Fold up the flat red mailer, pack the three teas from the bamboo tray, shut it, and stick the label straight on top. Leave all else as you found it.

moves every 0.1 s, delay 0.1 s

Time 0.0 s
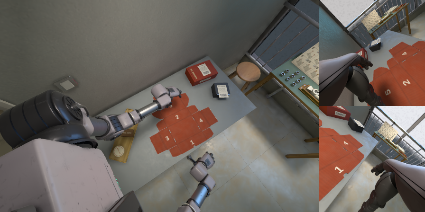C569 R573755252500600500585500552096t515488623i526605624m505606625r484606622l460602603e518650191 L525722349500600500415500448096t515512623i526395624m505394625r484394622l460398603e447652284 E558569

hold
Lm500502500
Lm500519499r501511501l500502501
Lm500544485r504542494l505524507
Lm500556462r505563467l511553495
Li500501500m500542456r504552447l512561467
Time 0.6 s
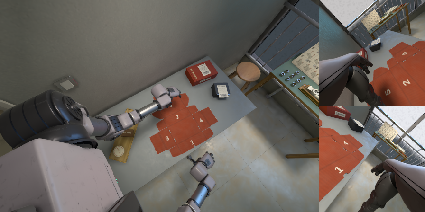C569 R573755252500600500585500552096t515488623i526605624m505606625r484606622l460602603e518650191 L525722349500600500415500448081t515512623i526395624m505438610r488436614l466424610e447652284 E558569

Lm500519468r501524456l507540453
Lr500504478l502511465
Li500499500m500501494r500501493l499498484
Lm500500495r500500495l500499494
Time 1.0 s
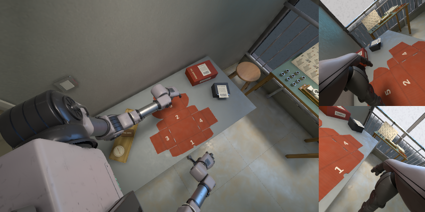C569 R573755252500600500585500552096t515488623i526605624m505606625r484606622l460602603e518650191 L525722349500600500415500448071t515512623i526395624m505457577r489461569l473462562e447652284 E558569

Rm500498500
Rm500481499r501490501l500498501 Lr500499498
Rm500456485r504458494l505476507 Ll500500499
Rm500444462r505437467l511447495
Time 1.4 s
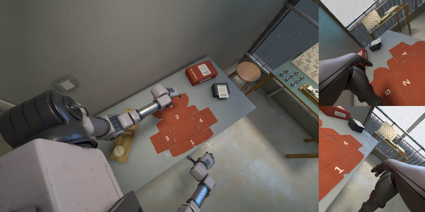C569 R573755252500600500585500552092t515488623i526605624m505585623r485591623l462596606e518650191 L525722349500600500415500448071t515512623i526395625m505457574r489460566l473463560e447652284 E558569

Ri500499500m500458456r504448447l512439467
Rm500481468r501476456l507460453
Rr500495478l502489465
Ri500501500m500499493r500499493l499502484
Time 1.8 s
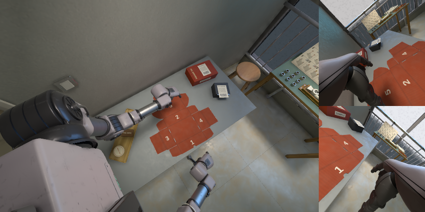C569 R573755252500600500585500552071t515488623i526604625m505544579r489540571l473536566e518650191 L525722349500600500415500448071t515512623i526395625m505457574r489460566l473462560e447652284 E558569

Rm500500495r500500495l500501494
R502499500500500499500r500501496
R507496502502500497500
R517490504504500493500l500500499
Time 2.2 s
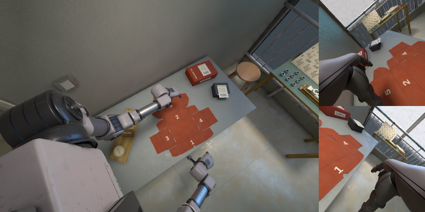C569 R574754253502600501585498552071t515488623i526605625m505544574r489540566l473537560e518651191 L524722349500600500415500448071t515512623i526395625m505457574r489460566l473462560e447652284 E558569

R529481507507499487500
R539471510510498482500
R543462513513496479500
R545451518516494476500
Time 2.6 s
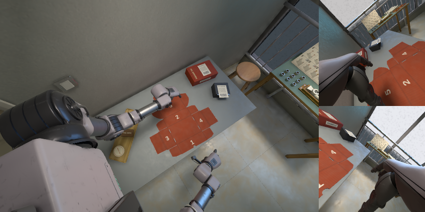C569 R589743257525596515580471553071t515488623i526605625m505544574r489540566l473538560e519651189 L524723349500600500415500448071t515512623i526395625m505457574r489460566l473462560e447652284 E558569

R543440521519490474500
R534433522520485474500
R522428523520478474500
R508428522518473476500
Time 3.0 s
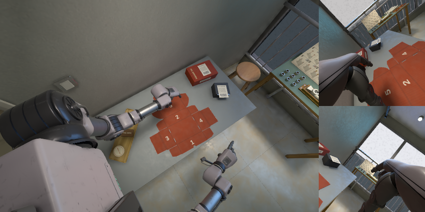C569 R605714268550572548549431553071t515488623i526605625m505544574r489540566l473538560e522651185 L524722349500600500415500448071t515512623i526395625m505457574r489460566l473462560e447652284 E558569

R494434518515468480500
R480442512510464483500
R470454504503461487500
R465470494496460491500
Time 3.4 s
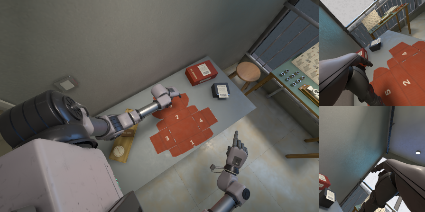C569 R598689275534552578503416554071t515488623i526605625m505544574r489540566l473538560e524651181 L525723349500600500415500448071t515512623i526395625m505457574r489460566l473462560e447652284 E558569

R465483484489461494500
R469493474482466496500
R474500466477470498500
R482504460474476500500
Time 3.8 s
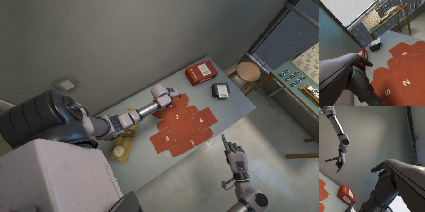C569 R582686262496572569464434566071t515488623i526605625m505544574r489540566l473538560e527650176 L524723349500600500415500448071t515512623i526395625m505457574r489460566l473462560e447652284 E558569

R489505458474482501500
R493504458474486501500
R497503461476490501500
R500501468480494501500
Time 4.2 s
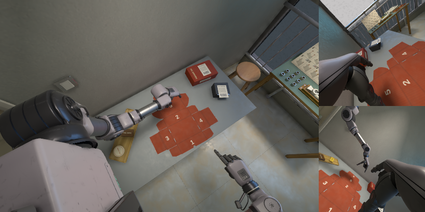C569 R579688246485590541452457577071t515488623i526605625m505544574r489540566l473538560e530649173 L525722349500600500415500448071t515512623i526395625m505457574r489460566l473462560e447652284 E558569

R500500476485496500500
R500499485491498500500
hold
R500500498498500500500
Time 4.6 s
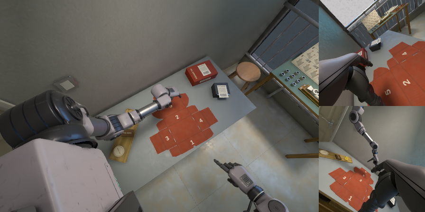C569 R579688238484595527450469581071t515488623i526605625m505544574r489540566l473538560e530649172 L525722349500600500415500448071t515512623i526395625m505457574r489460566l473462560e447652284 E558569

hold
R500500501500500500500
Rt500501500i500499500 Lt500499500i500501500
Rt500504501i500496501 L502498494498506501500t500496501i500504501
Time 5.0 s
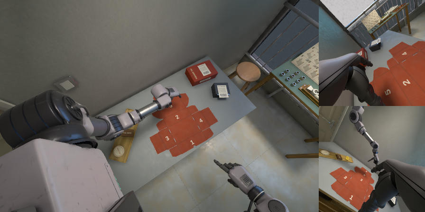C569 R579688238484595526450469581071t515488623i526605625m505544574r489540566l473538560e530649172 L525722349500600500415500448071t515512623i526395625m505457574r489460566l473462560e447652284 E558569

Rt500507501i499493501 L505494486494515503500t500493501i499507501
Rt500509501i499491501 L509489479492523503500t500491501i499509501
Rt500510500i499490500 L510486475492527502500t500490500i499510500
Rt500510498i499490497 L510484472492529500500t500490498i499510497
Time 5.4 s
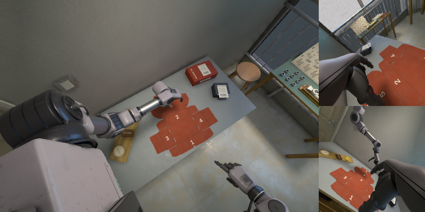C569 R579688238484595526450469581056t515498624i525594626m505544574r489540566l473538560e530649172 L527719341495600492404493474056t515502624i525406626m505457574r489460566l473462560e448651287 E558569

Rt500511492i499490492 L511481472492530498500t500489492i499510492
Rt500506495i500495495 L510478473494530495500t500494495i500505495
Rt500505493i500496493 L509477474494530493500t500495493i500504493
Rt500503500i500497500 L507476475495529492500t500497500i500503500
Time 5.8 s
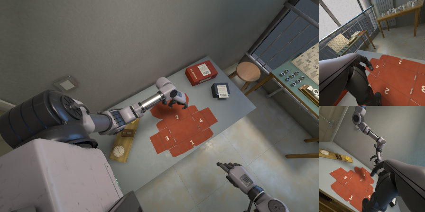C569 R579688238484595526450469581040t515508618i524584619m505544574r489540566l473538560e530649172 L531710329496599485402498518040t515492618i524416619m505457574r489460566l473462560e450650291 E558569

Rt500500499i500500499 L507475476495529490500t500500499i500500499
Rt500501499i500499500 L505475476496528489500t500499499i500501500
Rt500506499i500494498m500500499r500500499l500500499 L504474478497528488500t500494498i500506498m500500499r500500499l500500499
Rt500500499i500500499 L502474480497528487500t500500499i500500499
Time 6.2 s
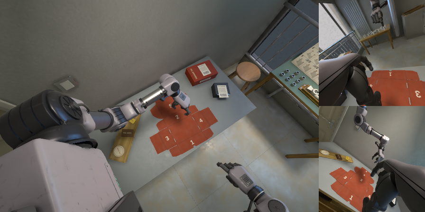C569 R579688238484595526450469581036t516511616i524581618m505544574r489540566l473538559e530649172 L534699319504598481418514556036t515489616i524419618m505457574r489460566l473462559e452649294 E558569

Rt500501500i500499500m500500501r500501500l500500501 L501474480497527486500t500499500i500501500m500500501r500500499l500500501
Rt500503500i500497500m500500499r500500499l500500499 L500477483497523487500t500497500i500503500m500500499r500500499l500500499
Rt500499498i500501498m500500501r500500501l500500501 L500480486498519489500t500501499i500499500m500500501r500500501l500500501
Rt500501500i500499500m500500499r500499500l500500499 L500487492498513492500t500499500i500501499m500500499r500500501l500500499
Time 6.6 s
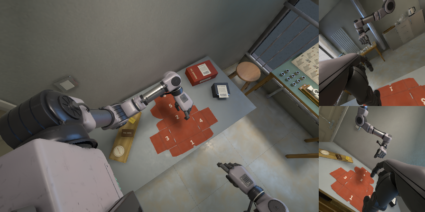C569 R579688238484595526450469581032t516514616i524578617m505544573r489540565l473538559e530649172 L534690312515596476445529579032t515486616i524421617m505457573r489460565l473462559e453648296 E558569

Rt500496499i501504500m500500501r500500501l500500501 Lt500497500i500503499m500500497r500499498l500500498
Rt500498499i500502499 Lt500502499i500498499m500500501r500500501l500500501
Li500497499r500500501l500500501
L500500500m500500502
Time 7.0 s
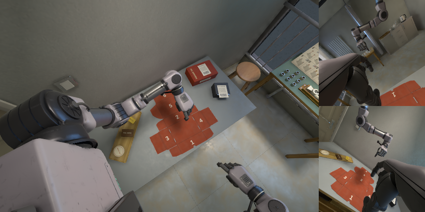C569 R579688238484595526450469581037t515511615i524582616m505544574r489540566l473538560e530649172 L534688311517595473450531581034t515488615i524419616m505457574r489460566l473462559e453648297 E558569

B501499502
B502496508
B504491515
B506486522
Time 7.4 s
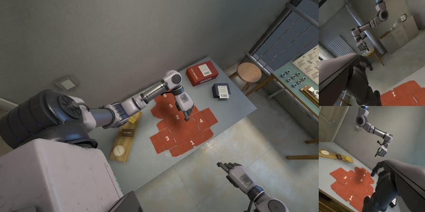C569 R580688240483595526448469580037t515511614i524582615m505544574r489540566l473538560e532649173 L534688311517595474448531580037t515489615i524418616m505457574r489460566l473462559e453648296 E558569

B508482530
B510479537
B513475544
B515472549
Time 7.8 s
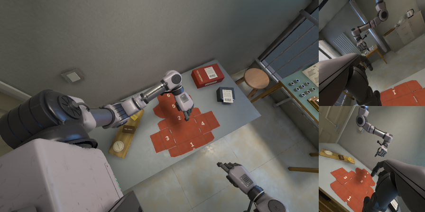C569 R579688239483595526447469579037t515511614i524582615m505544574r489540566l473538560e533649171 L532688310517595474447531579037t515489615i524418616m505457574r489460566l473462559e451648293 E558569

B516468555
B517465560
B519462566
B521460570
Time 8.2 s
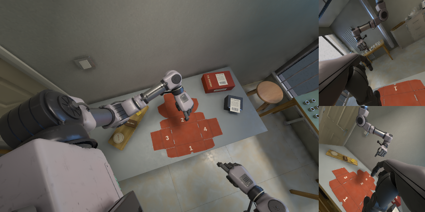C569 R580688241482595525445469578037t515511614i524582615m505544574r489540566l473538560e535649173 L531688311518595474445531578037t515489615i524418616m505457574r489460566l473462559e451648293 E558569

B523457575
B524455579
B525454582
R501500500 B526453583
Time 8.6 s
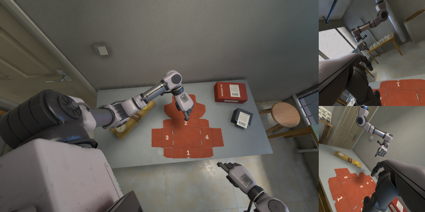C569 R583690243482595525445469577037t515511614i524582615m505544574r489540566l473538560e539651175 L534690313518595474445531577037t515489615i524418616m505457574r489460566l473462559e454650294 E558569

B526452585
B526452585
B526452585
B527451587
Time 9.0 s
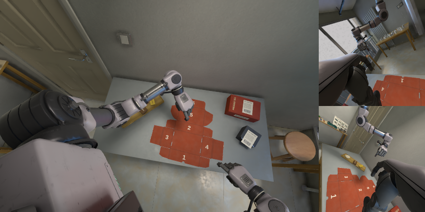C569 R580688242482595525445469577037t515511614i524582615m505544574r489540566l473538560e536649173 L531688311518595474445531577037t515489615i524418616m505457574r489460566l473462559e450648292 E558569

B527451586
B526453583
B525453583
B524456578
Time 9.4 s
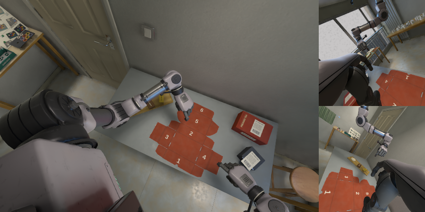C569 R580685243482595525445469578037t515511614i524582615m505544574r489540566l473538560e535646174 L530685312518595474445532577037t515489615i524418616m505457574r489460566l473462559e450645293 E558569

B523457576
B521459572
B520461569
B519464563
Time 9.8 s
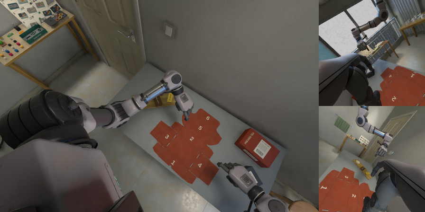C568 R580688242482595525445469578037t515511614i524582615m505544574r489540566l473538560e535649173 L531688311518595474445531578037t515489615i524418616m505457574r489460566l473462559e450648293 E558569

B517467557
B515470552
B513474546
B511477540
